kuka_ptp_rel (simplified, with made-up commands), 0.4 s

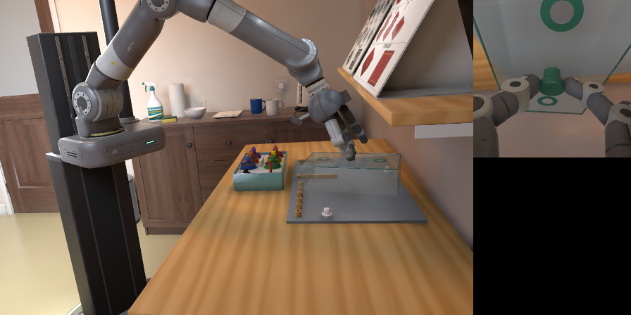R joints -17 43 20 85 -42 38 -68, 710 359 145, 39 15 -91, -35 93 0, 23, tips 0 -25 175, 30 95 176, 0 22 177, -30 95 176. Torso joints 702. Base. Camera 1184 -564 422, -67 69 -26, 73 68 -9

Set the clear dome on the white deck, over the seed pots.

PTP_REL {A1 -10.28, A2 -3.22, A3 -8.78, A4 1.61, A5 -2.30, A6 5.17, A7 20.16}
GRIP(8.6)
